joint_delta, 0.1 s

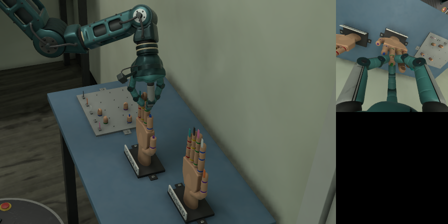R joints -14 31 83 -39 -99 -115, 561 51 233, 1 1 -100, -47 88 0, 13, tips 0 -15 150, 13 8 150, -13 7 151. Torso joints 811. Base. Camera 905 -1133 1088, -19 79 -58, 96 27 5

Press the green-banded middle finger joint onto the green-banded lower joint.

R500504512498488489501t500499499i500500499m499500499 B500500500
